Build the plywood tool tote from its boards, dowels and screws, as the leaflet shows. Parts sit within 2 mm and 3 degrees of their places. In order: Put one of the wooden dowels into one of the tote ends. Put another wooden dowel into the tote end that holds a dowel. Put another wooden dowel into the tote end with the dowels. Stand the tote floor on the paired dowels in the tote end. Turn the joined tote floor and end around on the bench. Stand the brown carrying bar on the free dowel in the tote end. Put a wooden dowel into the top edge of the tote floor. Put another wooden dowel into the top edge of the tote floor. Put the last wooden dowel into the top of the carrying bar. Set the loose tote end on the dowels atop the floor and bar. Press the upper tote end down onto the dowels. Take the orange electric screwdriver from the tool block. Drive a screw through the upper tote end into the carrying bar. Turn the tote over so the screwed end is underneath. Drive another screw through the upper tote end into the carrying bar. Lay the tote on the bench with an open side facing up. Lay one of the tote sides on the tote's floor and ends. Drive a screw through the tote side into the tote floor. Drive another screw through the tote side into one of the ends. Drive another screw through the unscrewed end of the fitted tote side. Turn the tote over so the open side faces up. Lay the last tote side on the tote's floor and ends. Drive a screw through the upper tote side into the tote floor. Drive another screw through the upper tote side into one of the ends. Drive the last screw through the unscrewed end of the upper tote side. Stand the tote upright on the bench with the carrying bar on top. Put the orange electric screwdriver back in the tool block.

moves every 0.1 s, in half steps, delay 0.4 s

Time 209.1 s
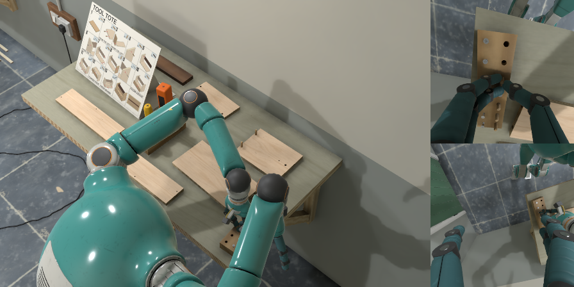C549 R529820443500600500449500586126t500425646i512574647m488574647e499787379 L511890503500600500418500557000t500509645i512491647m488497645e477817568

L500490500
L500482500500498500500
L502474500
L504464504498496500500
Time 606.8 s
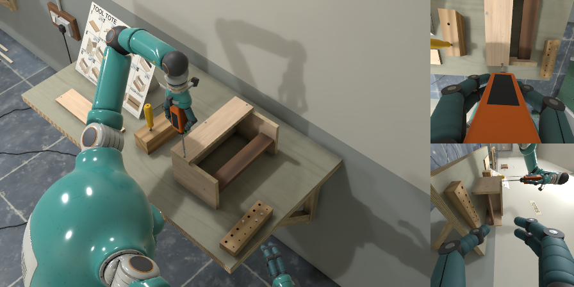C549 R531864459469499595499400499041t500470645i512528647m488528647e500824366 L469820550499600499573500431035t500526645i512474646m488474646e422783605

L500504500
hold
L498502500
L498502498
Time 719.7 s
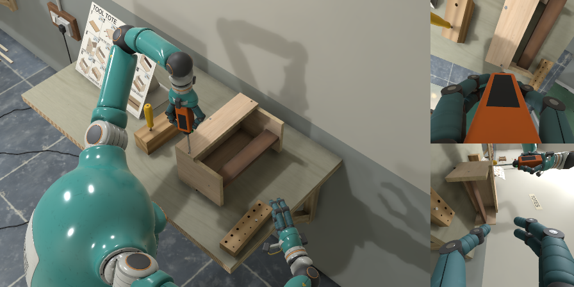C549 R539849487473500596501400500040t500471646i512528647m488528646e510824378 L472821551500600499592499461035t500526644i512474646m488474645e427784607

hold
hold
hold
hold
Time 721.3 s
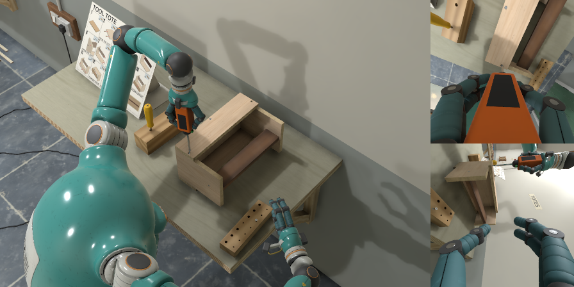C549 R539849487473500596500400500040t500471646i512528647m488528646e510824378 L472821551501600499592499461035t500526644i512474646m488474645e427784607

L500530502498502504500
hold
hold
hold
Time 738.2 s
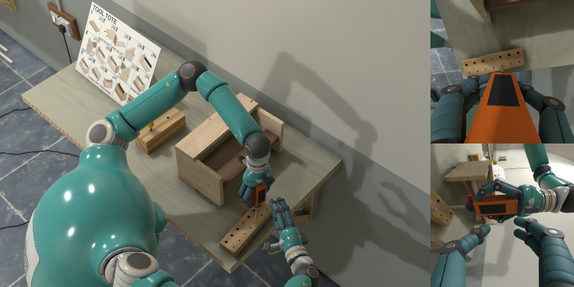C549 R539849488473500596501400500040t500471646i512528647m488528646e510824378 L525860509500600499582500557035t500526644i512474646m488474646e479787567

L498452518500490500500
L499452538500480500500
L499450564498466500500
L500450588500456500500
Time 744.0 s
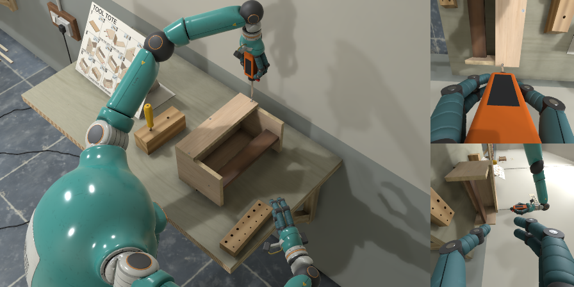C549 R539849488473500596500400500040t500471646i512528647m488528646e510824378 L525821609502600502428500569035t500526644i512474646m488474646e452781594

L500512500
L500514500500500502500
hold
L502514502
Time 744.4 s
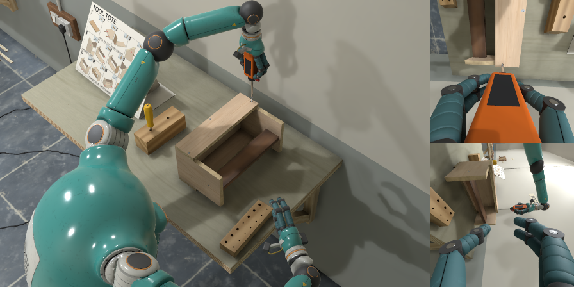C549 R539849488473500596500400500040t500471646i512528647m488528646e510824378 L525821609502600502428500569035t500526644i512474646m488474646e452781594

hold
hold
hold
hold
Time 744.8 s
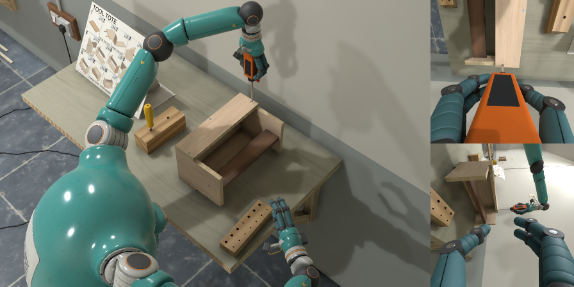C549 R539849488473500596500400500040t500471646i512528647m488528646e510824378 L525822609502600502428500569035t500526644i512474646m488474646e452781594

hold
hold
L500520502
L500530502
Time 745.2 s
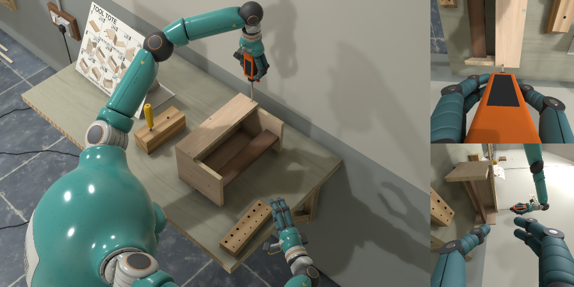C549 R539849488473500596500400500040t500471646i512528647m488528646e510824378 L525822609502600502427500569035t500526644i512474646m488474646e452781594

L502538504
L502540506
hold
L504540508
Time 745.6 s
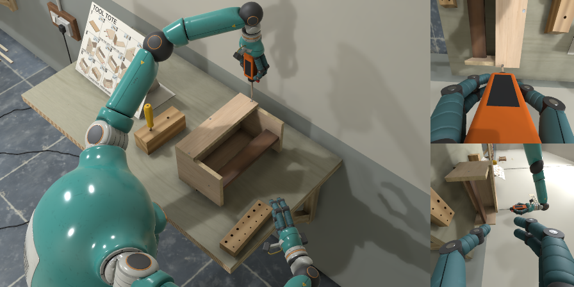C549 R539848487473500596500400500040t500471646i512528647m488528646e510824378 L524822608502600502427500569035t500526644i512474646m488474645e452781595

hold
hold
hold
hold
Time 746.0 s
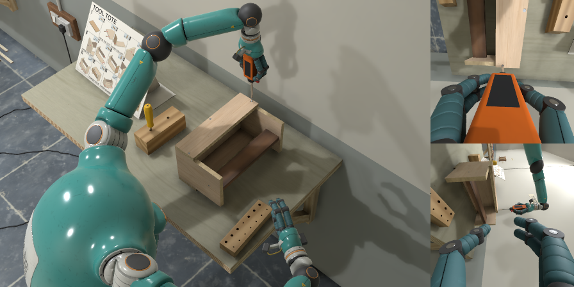C549 R538849487473500596500400500040t500471646i512528647m488528646e510824378 L524823608503600503427500569035t500527644i512474646m488475645e452781595

hold
hold
L502538506
hold
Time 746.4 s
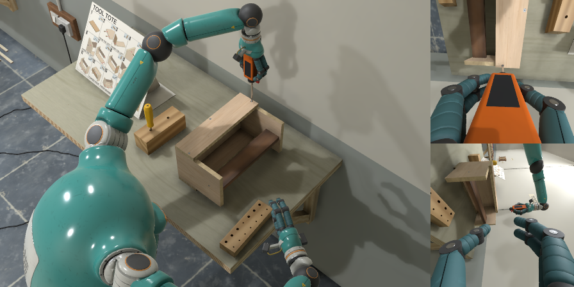C549 R538849487473500596500400500040t500471646i512528647m488528646e510824378 L525823608502600503427500569035t500527644i512474646m488475645e452781595

hold
L504538508
hold
hold
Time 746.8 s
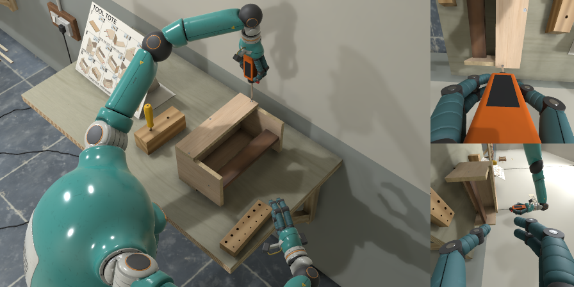C549 R538848487473500596500400500040t500471646i512528647m488528646e510824378 L524823608502600503427500568035t500527644i512474646m488475645e451781595

L502538506
L502538506
L502538508
L504538508
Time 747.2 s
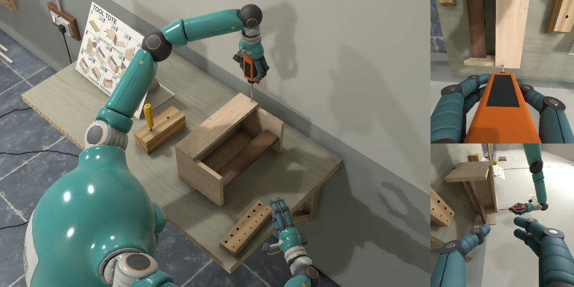C549 R538848487473500596500400500040t500471646i512528647m488528646e510824378 L525824608502600503427500568035t500527644i512474646m488475645e452782595

hold
L504540506
hold
hold
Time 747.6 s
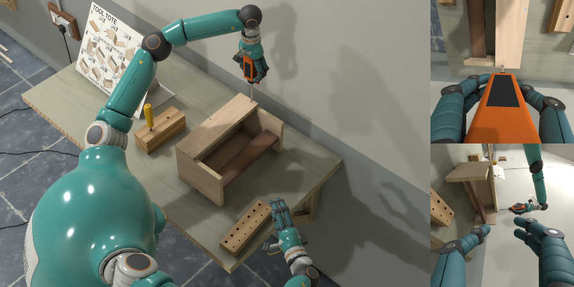C549 R538848487473500596500400500040t500471646i512528647m488528646e510824378 L524824608502600503427500568035t500527644i512474646m488475645e451782595

hold
L502540508
hold
hold
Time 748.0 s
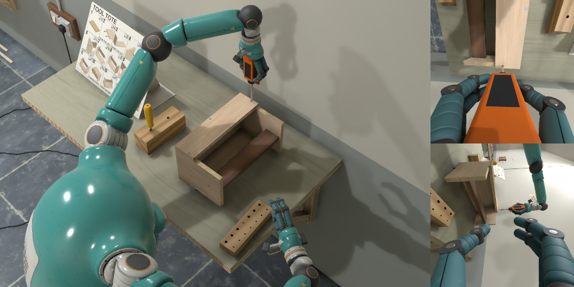C549 R538848487473500596500400500040t500471646i512528647m488528646e510824378 L524824608502600503427500568035t500527644i512474646m488475645e451782595

hold
L504540506
hold
hold
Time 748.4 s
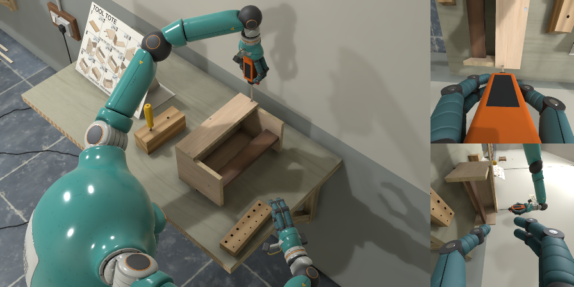C549 R538848487473500596500400500040t500471646i512528647m488528646e510824378 L524825608503600503427500568035t500527644i512474646m488475645e451782596

L504540508
hold
hold
hold
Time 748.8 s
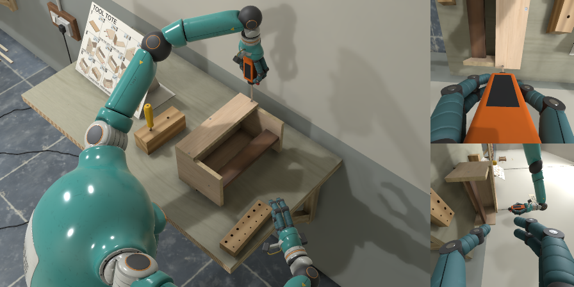C549 R538848487473500596500400500040t500471646i512528647m488528646e510824378 L524825608502600503427500568035t500527644i512474646m488475645e451782596

hold
hold
L502538506
hold
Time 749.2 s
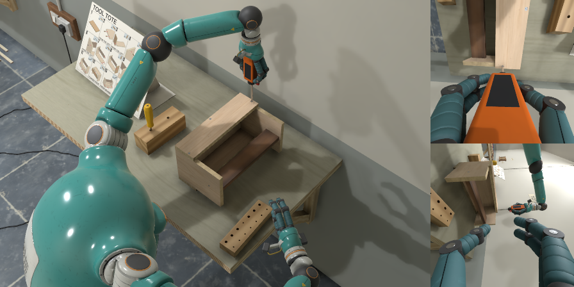C549 R538848487473500596500400500040t500471646i512528647m488528646e510824378 L524825608502600502427500568035t500527644i512474646m488475645e451782596

hold
hold
L504538506
hold
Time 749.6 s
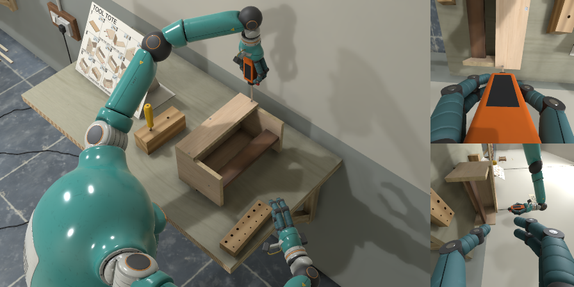C549 R538848487473500596500400500040t500471646i512528647m488528646e510824378 L524826608502600503427500568035t500527644i512474646m488475645e451782596

hold
hold
L502538508
hold
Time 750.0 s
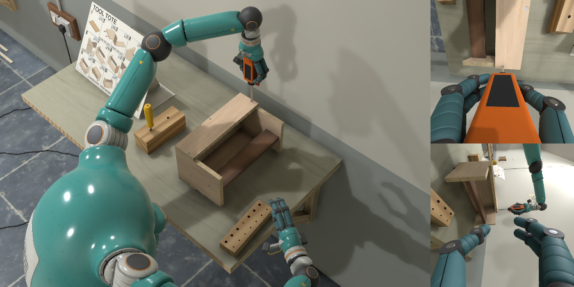C549 R538848487473500596500400500040t500471646i512528647m488528646e510824378 L524826608502600503426500568035t500527644i512474646m488475645e451782596

hold
L504538506
hold
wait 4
L504534508
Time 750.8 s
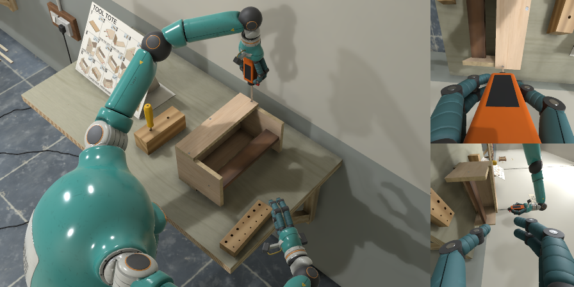C549 R538848487473500596500400500040t500471646i512528647m488528646e510824378 L524826608502600503426500567035t500527644i512474646m488475645e451782596

L504528508
L502516506
L502502506
L502484504
L500466502
L500456500
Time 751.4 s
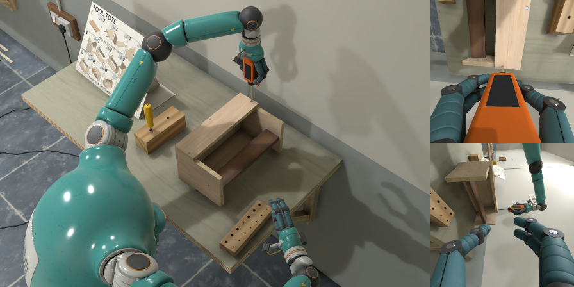C549 R538848487473500596500400500040t500471646i512528647m488528646e510824378 L525826609502600502426500567035t500527644i512474646m488475645e451782596

L500462498
L502478500
L502488500
hold
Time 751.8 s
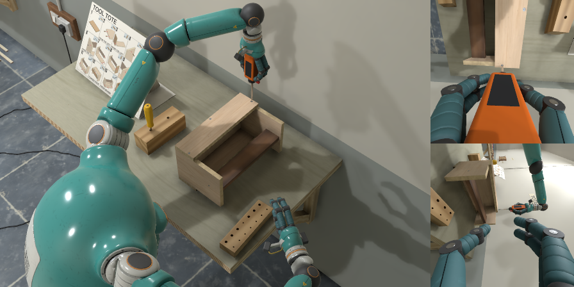C549 R539848488473500596500400500040t500471646i512528647m488528646e510824378 L525821609501600502427500569035t500526644i512474646m488474646e453781593

L500498500
hold
hold
hold
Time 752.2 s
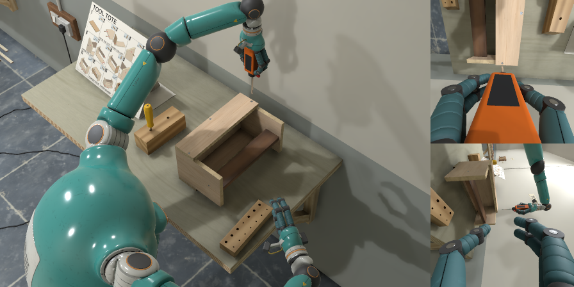C549 R539848488473500596500400500040t500471646i512528647m488528646e510824378 L525816609501600502428500569035t500526644i512474646m488474646e455780592

hold
L500502498
hold
L500502500
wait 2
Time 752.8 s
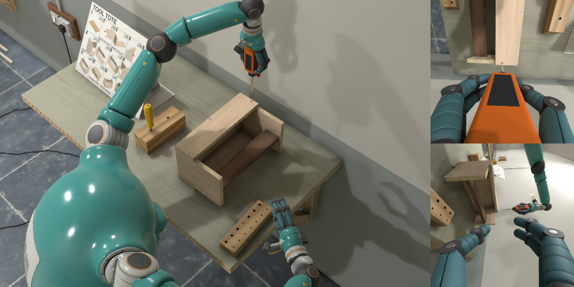C549 R539848488473500596500400500040t500471646i512528647m488528646e510824378 L525817609501600502428499569035t500526644i512474646m488474646e455780592

hold
B500502504
B500508516
B499517532
B498524545
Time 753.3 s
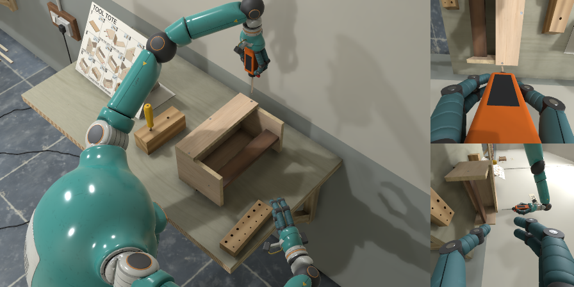C549 R539848488473500596500400500040t500471646i512528647m488528646e510824378 L525817609501600502428500569035t500526644i512474646m488474646e455780592

B497529554
B497529556
B497527552
B498522542
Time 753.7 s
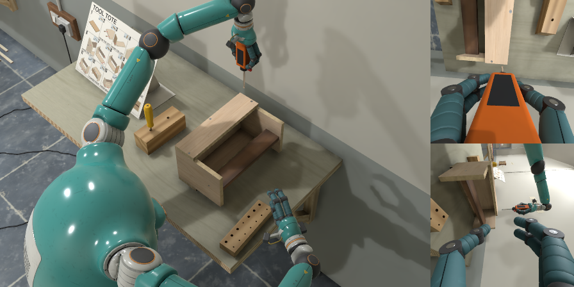C549 R536849504465500594501400500040t500471646i512528647m488528646e516824392 L512817624501600502422499563035t500526644i512474646m488474646e443780601

B499515528
hold
hold
hold
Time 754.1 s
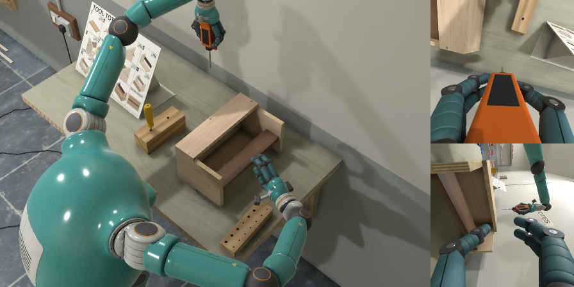C549 R525848534451500587500400500040t500471646i512528647m488528646e523824420 L483817649501600502413500550035t500526644i512474646m488474646e419780615

hold
hold
hold
hold
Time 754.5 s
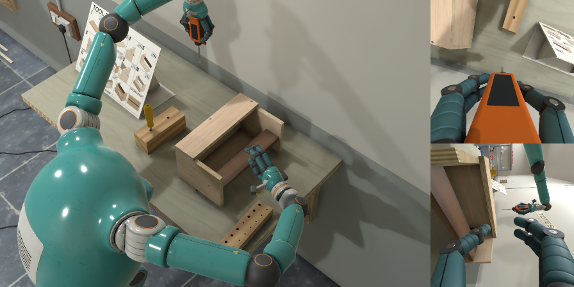C549 R524849537450500586500400500040t500471646i512528647m488528646e523824424 L480817651501600502413499548035t500526644i512474646m488474646e416780617

hold
hold
hold
R504490502500498500500t500499500i500501500m500501500
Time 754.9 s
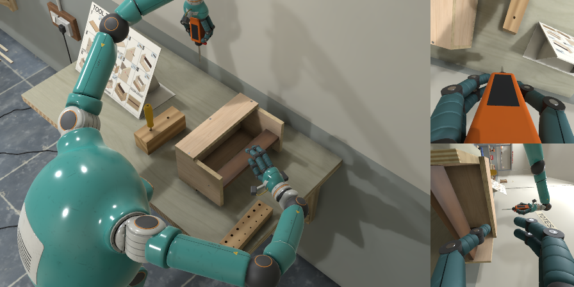C549 R524849538450500586500400500040t500471646i512528647m488528646e523824424 L479817652501600502412500548035t500526644i512474646m488474646e416780617

R510482504500494500500
R520482510500488500500t500499500
R528494513500482500500i500501500m500501500
R536516515500480500500
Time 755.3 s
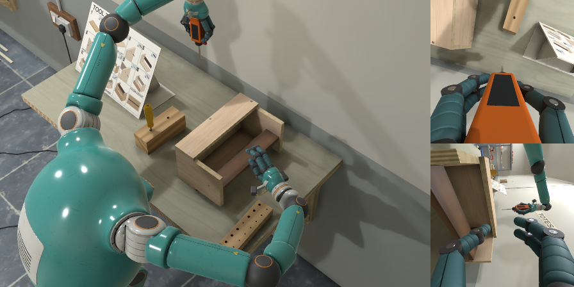C549 R524848538449500586500400500040t500471646i512528647m488528646e523824424 L479817652501600502412499548035t500526644i512474646m488474646e416780617

R538544517500480500500 L500498500
R534576515500482500500
R528602513502484500500
R520608512502488500500
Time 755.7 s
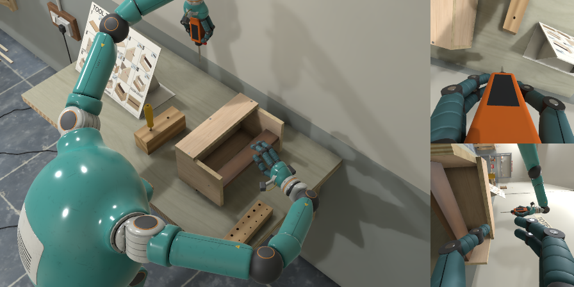C549 R530847540439500580500400500042t500470646i512529647m488529646e527825434 L479817652501600502412499548035t500526644i512474646m488474646e416780617

R512600514500492500500
R500578518500494500500
R490558522500496500500
R482532522
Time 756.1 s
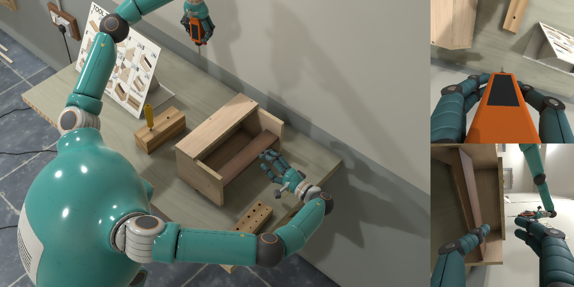C549 R535866543430499571500400500042t500470646i512529647m488529646e528840451 L480817652500600502412499548035t500526644i512474646m488474646e416780617

R480514520
R484504516
R488502510
hold
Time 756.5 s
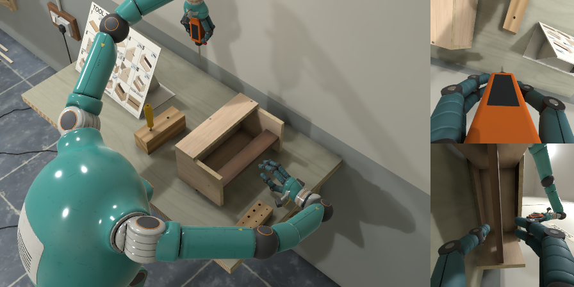C549 R534879547427499569501400500042t500470646i512529647m488529646e526849461 L479817652501600502412499548035t500526644i512474646m488474646e416780617

hold
R500498500
hold
hold
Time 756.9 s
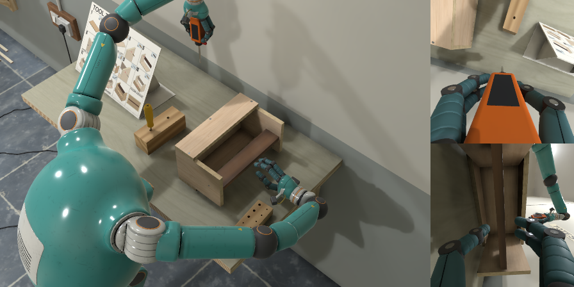C549 R531880549428500569500400500042t500470646i512529647m488529646e526849461 L479817652501600502412499548035t500526644i512474646m488474646e416780617

hold
hold
hold
R500498498
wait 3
R498500502
R494502506500498500500
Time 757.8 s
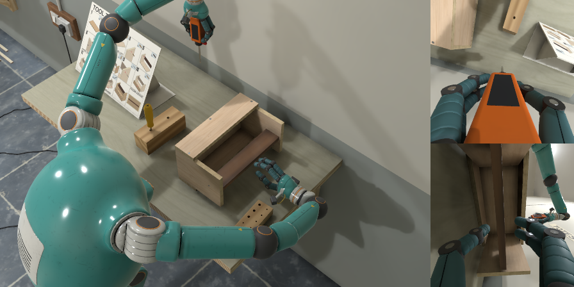C549 R531879549428500569500400500042t500470646i512529647m488529646e526849461 L479817652501600502412499548035t500526644i512474646m488474646e416780617

R488504510
R484504516e500494508
R478504520500500498500
R473502525
R469500529
R469500529
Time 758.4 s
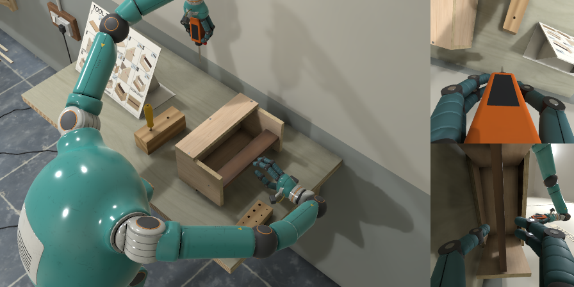C549 R530880551427500568500400500042t500470646i512529647m488529646e526848463 L479817652501600502412499548035t500526644i512474646m488474646e416780617

R471500525
R476500518
R484500512
R492500508
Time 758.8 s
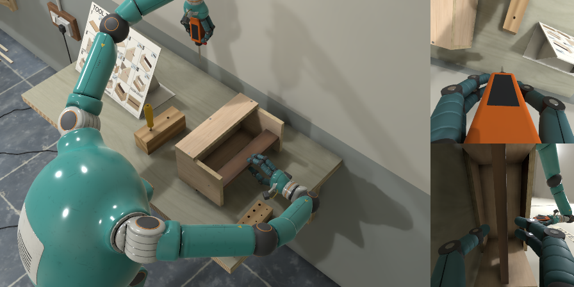C549 R524881557427500568500400500042t500470646i512529647m488529646e526848464 L479817652501600502412499548035t500526644i512474646m488474646e416780617

R496500504
hold
hold
hold
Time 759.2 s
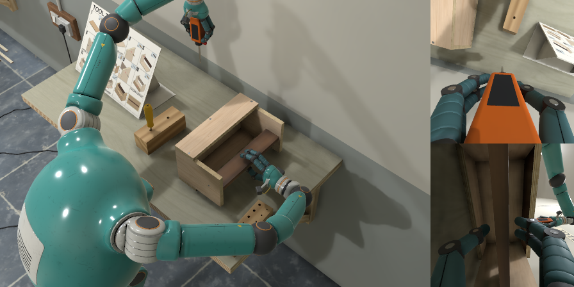C549 R520881560427500568499400500042t500470646i512529647m488529646e525848465 L479817652501600502412499548035t500526644i512474646m488474646e416780617

Rt500505500i500495500m500495500
hold
Rt500505500i500495500
Rt500505500i500495500m500495500
Rt500505500i500495500
Rt500505500i500495500m500496500
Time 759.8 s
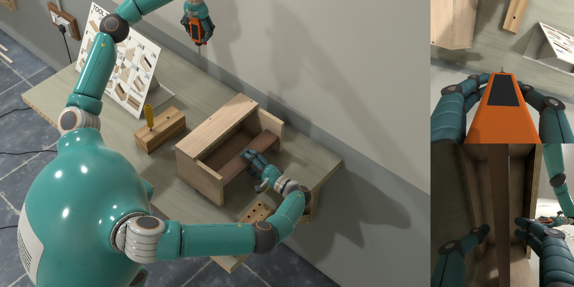C549 R519881561427500568499400500038t500472646i512527647m488527646e525848465 L479817652501600502412499548035t500526644i512474646m488474646e416780617

Rt500505500i500495500m500496500
Rt500505500i500495500m500496500
Rt500505500i500495500m500496500
Rt500505500i500495500m500496500
